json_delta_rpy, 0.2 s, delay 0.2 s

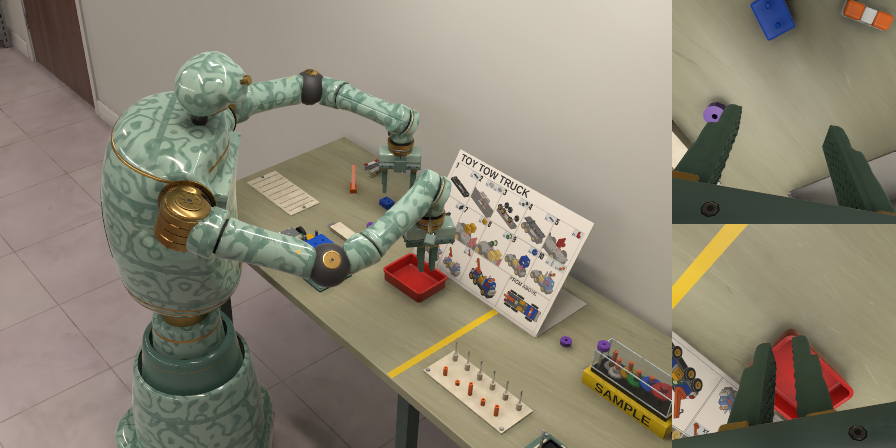R 602 -96 152, 0 -1 -100, -98 -18 0, 14. L 553 299 106, -1 0 -100, 100 -2 -1, 62. Base. Camera 430 -1685 1410, -2 81 -58, 100 2 0

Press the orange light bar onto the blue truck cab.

{"left": {"position": {"x": 19.5, "y": 31.5, "z": -14.6}, "rotation": {"roll": 0.3, "pitch": 0.0, "yaw": -1.5}}}
